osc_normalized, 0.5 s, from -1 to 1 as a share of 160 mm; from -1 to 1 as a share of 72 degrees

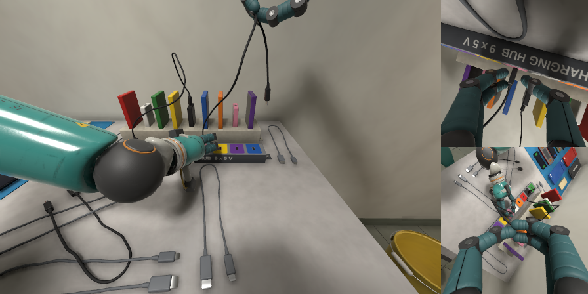R 509 -55 300, 0 57 -82, 65 63 44, 0, tips 0 -6 130, 12 3 130, -12 4 131. L 542 50 52, 90 -23 -38, 14 96 -25, 21, tips 0 20 145, 12 -18 146, -12 -18 147. Base. Head 0 33. Camera 197 0 260, 84 0 -54, 0 -100 0

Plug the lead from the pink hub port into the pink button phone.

[0.000, 0.000, 0.000, 0.000, 0.000, 0.000, 1.00, 0.000, 0.000, 0.000, 0.000, 0.000, 0.000, 0.000, 0.000, 0.000, -0.306, -0.014, 0.270, -0.007, 0.014, 0.006, 0.68, 0.000, 0.000, 0.000, 0.000, 0.000, 0.000, 0.000, 0.000, 0.000, 0.000, 0.000, 0.000, 0.000, 0.000]
